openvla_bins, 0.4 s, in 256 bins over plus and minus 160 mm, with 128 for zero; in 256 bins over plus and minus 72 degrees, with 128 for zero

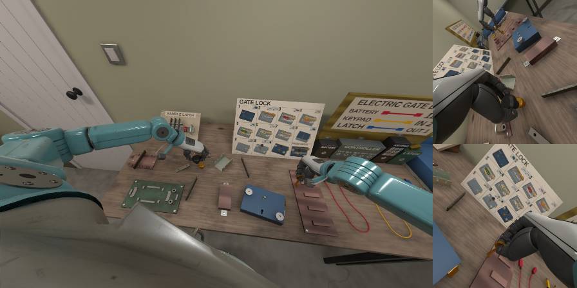R 325 125 556, 1 67 75, 9 -74 66, 1, tips 15 37 124, 21 52 125, 4 53 125. L -89 65 653, -1 58 81, -100 6 -6, 34, tips 15 -21 124, 21 -69 125, 4 -70 125. Base. Camera 619, 0 -67 -75

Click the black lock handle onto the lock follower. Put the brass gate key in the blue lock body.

66 162 103 128 137 138 0 128 128 128 128 128 128 128 128 128 182 161 86 123 129 128 50 128 128 128 128 128 128 128 128 128 128 128 128
